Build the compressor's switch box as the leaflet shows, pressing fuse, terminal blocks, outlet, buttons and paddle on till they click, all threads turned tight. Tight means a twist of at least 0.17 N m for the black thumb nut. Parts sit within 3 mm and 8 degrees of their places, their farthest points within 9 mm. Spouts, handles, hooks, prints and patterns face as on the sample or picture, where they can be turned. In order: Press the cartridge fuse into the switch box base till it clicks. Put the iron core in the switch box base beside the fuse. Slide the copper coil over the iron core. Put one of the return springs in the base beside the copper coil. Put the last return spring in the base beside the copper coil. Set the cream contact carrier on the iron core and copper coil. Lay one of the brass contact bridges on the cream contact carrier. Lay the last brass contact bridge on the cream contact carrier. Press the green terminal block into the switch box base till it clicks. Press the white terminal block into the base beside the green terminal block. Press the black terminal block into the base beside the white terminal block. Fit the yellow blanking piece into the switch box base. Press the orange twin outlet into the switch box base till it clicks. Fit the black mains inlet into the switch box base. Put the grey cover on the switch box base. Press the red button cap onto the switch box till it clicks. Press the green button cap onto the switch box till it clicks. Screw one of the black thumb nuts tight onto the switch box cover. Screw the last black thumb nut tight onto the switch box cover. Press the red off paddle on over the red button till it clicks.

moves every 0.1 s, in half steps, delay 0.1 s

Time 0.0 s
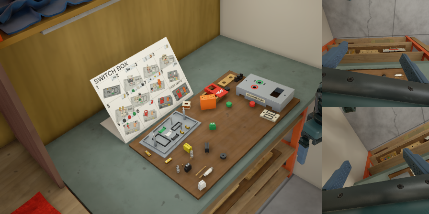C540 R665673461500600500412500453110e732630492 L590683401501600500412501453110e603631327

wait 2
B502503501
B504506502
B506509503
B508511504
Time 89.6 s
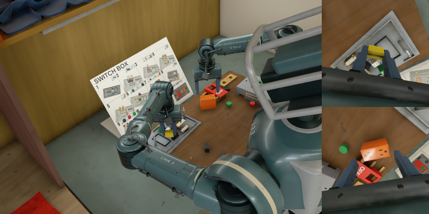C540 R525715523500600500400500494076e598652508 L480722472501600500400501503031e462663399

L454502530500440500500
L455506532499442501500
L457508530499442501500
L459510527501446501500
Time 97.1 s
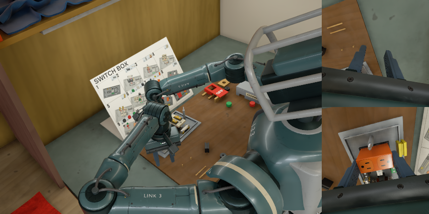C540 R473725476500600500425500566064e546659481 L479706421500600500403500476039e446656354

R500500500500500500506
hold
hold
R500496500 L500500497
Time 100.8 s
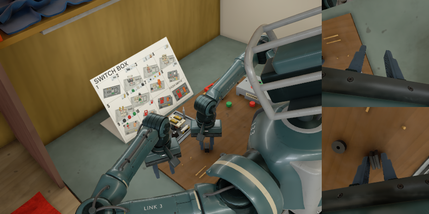C540 R516734460500600501400500509020e574656502 L479706409500600500404500472039e446656342

hold
R499490501500504500500
R497472506500510500495
R493458513500524500500
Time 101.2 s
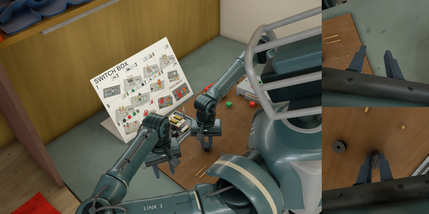C540 R516732460500600501401500511016e574656502 L479706409500600500404500472039e446656342

R489456520500542500500
R485462524500552500500
R482468527500558500500
R481474529500560500500e500482497
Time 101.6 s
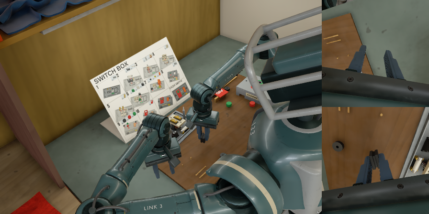C540 R513723465500600501410500543016e576652502 L479706409500600500404500472039e446656342

R482478530500560500500
R482482527500560500500
R482484527500560500500
R481488529501560501500
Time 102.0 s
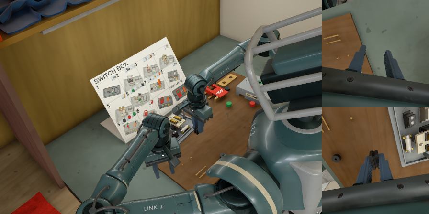C540 R509718471500600500439500579016e576649502 L479706409500600500404500472039e446656342

R481488529501560501500
R483488528500560500500
R483490528500560500500
R481492529500562500500
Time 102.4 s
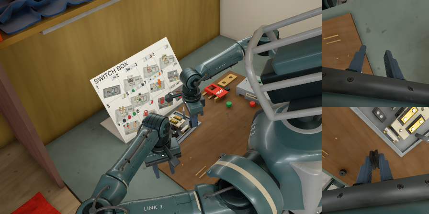C540 R505715477500600501481499598016e575648502 L479706409500600500404500472039e446656342

R481492529500560500500e491492494
R481494529500560500500e490488493
R482494527500560500500
R482496527500562500500
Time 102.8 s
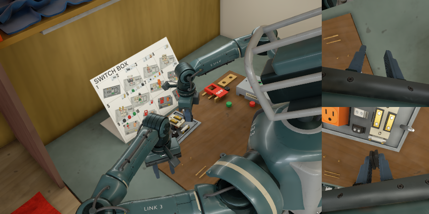C540 R501714484500600500528500596016e573646500 L479706409500600500404500472039e446656342

R482496530503562500500
R482498530500560500500
R481498529500560500500
R482498527500560500500
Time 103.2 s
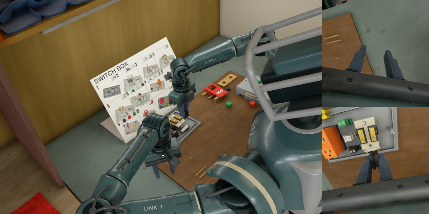C540 R497713490500600500568500573016e571646499 L479706409500600500404500472039e446656342

R482500527501560501500
R481500529500560500500
R481502529500562500500
R481504529500562500500
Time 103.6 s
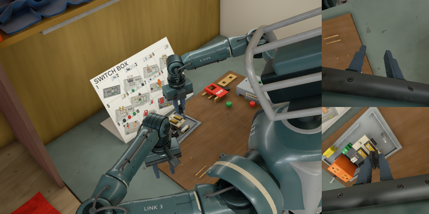C540 R493713496500600500594500534016e568646497 L479706409500600500404500472039e446656342

R481504529501560501500
R481504529501560501500
R481506529500560500500
R481510529500560500500
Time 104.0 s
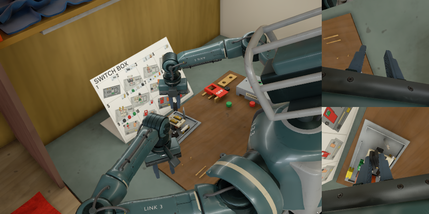C540 R489714503500600500599500487016e564648495 L479706409500600500404500472039e446656342

R482512527500560500500
R482516527500558500500
R485522524500552500500
R489532517500538500500
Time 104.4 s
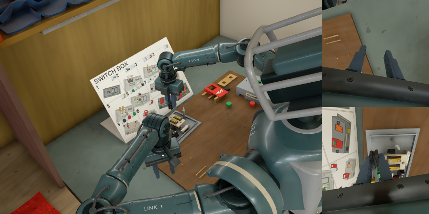C540 R485717508500600499584499446016e558651492 L479706409500600500404500472039e446656342

R493540510501522501500
R497544506
R500536503500502500500
R500524500
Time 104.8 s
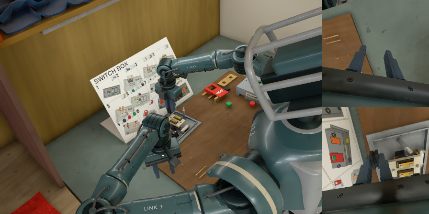C540 R484726511500600500575500434016e555657490 L479706409500600500404500472039e446656342

R499510499
hold
hold
R500506500
R499510499
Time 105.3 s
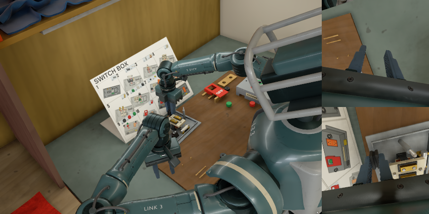C540 R484728511500600500575500434016e554659489 L479706409500600500404500472039e446656342

R499510499
hold
R501502504
R500504506
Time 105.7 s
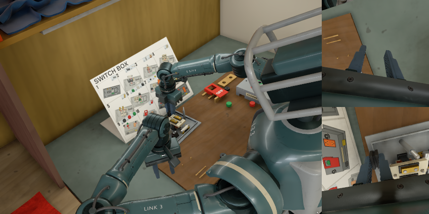C540 R484730510500600500575500434016e554660489 L479706409500600500404500472039e446656342

R500510503
R500514500
R501510499
hold
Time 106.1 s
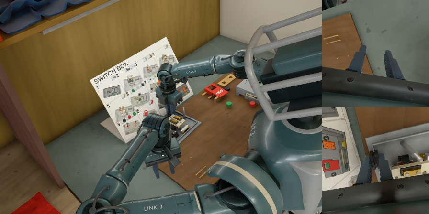C540 R484732511500600500575500434016e553661488 L479706409500600500404500472039e446656342

R500500500
hold
R500500500500498500526
hold
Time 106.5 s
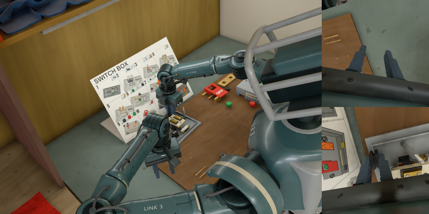C540 R484732511500600500575500434017e554661488 L479706409500600500404500472039e446656342

R500500500500500500500
hold
hold
hold
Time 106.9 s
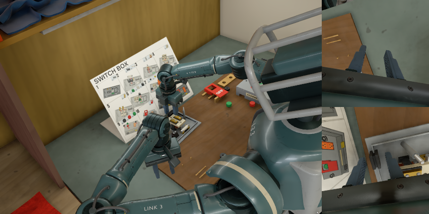C540 R484732511500600500575500434042e554661488 L479706409500600500404500472039e446656342

R500496500
R500476500
R500454500
R508438500500494500500
R518432501500486500500
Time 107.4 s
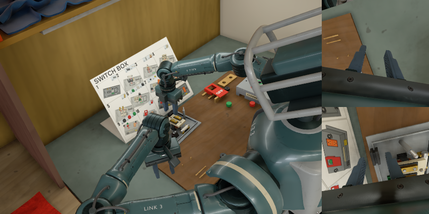C540 R484727511500600500575500434042e554658489 L479706409500600500404500472039e446656342

R540438502500472500500
R559448502500456500500e567448540
R571458505500450500500
R572468503499448499500
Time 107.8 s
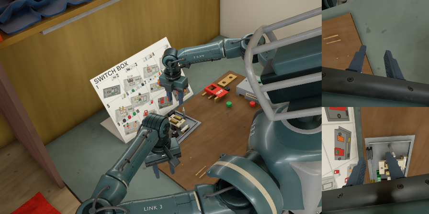C540 R492713511500600500588500452042e565648496 L479706409500600500404500472039e446656342

R572476503499446499500
R574480505499446499500
R574484505500446500500
R575486503500446500500
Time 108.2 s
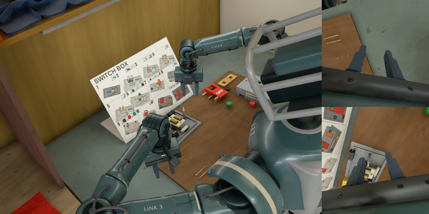C540 R510707512500600500600500496042e586642504 L479706409500600500404500472039e446656342

R575488503499446499500
R574490505499446499500
R574492505500446500500
R574494505501446499500
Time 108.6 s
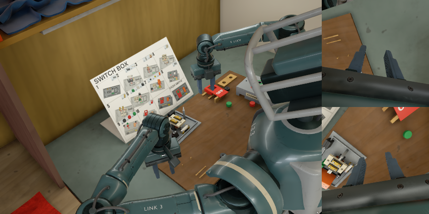C540 R525705513500600500595500532042e599642507 L479706409500600500404500472039e446656342

R575494503501446499500
R574494505499446499500
R574496505499446499500
R574500505500444500500e573508488
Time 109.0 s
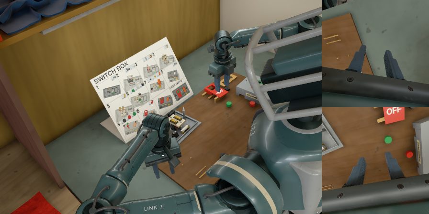C540 R541703514500600501574500567042e616644507 L479706409500600500404500472039e446656342

R575500503500444500500
R575500503499446499500
R574502505499446499500
R574504505500446500500
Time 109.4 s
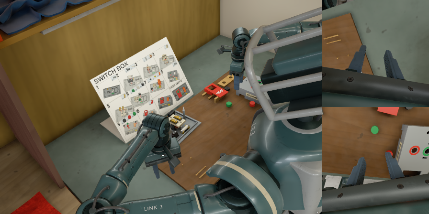C540 R560703515500600500535500594042e636648502 L479706409500600500404500472039e446656342

R574506505500446500500
R574506505501446499500
R572508503501446499500
R572510503499446499500
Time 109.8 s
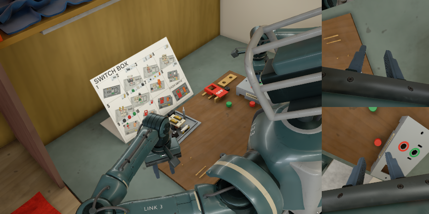C540 R575704516500600501499499600042e647653497 L479706409500600500404500472039e446656342

R574514505499444499500
R574518505500446500500
R571522505500446500500
R569526503501448499500
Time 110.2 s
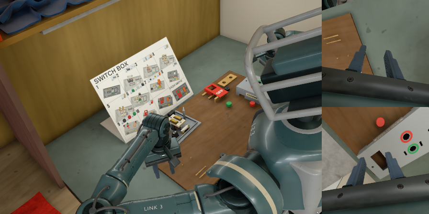C540 R591707517500600500459500591042e660659487 L479706409500600500404500472039e446656342

R559532502500456497500e536526457
R547534504499464499500e522526469
R530532504500476500500e517514477
R516528501500488500500e510502487
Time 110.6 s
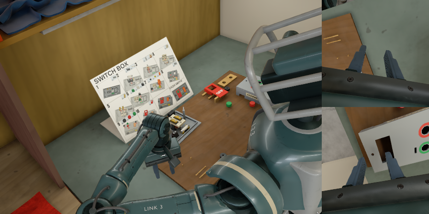C540 R604714517501600500431500572042e668665478 L479706409500600500404500472039e446656342

R504516499e504500496
R500504500e501500499
Re500500500
hold
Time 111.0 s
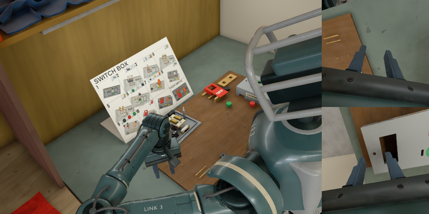C540 R607718517501600500427501568042e669666476 L479706409500600500404500472039e446656342

R500504500500500500503
R500516500
R500530500
R500534500
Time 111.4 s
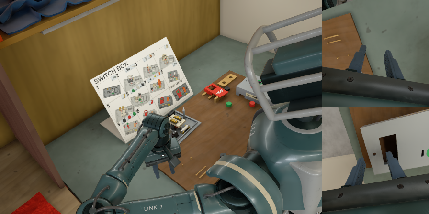C540 R607719517501600500427500568045e669666476 L479706409500600500404500472039e446656342

R500530500
R500518500
hold
hold
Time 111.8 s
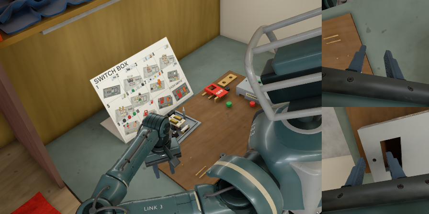C540 R607726517501600500427501568045e669665477 L479706409500600500404500472039e446656342

R500500500500500500479
hold
hold
hold
hold
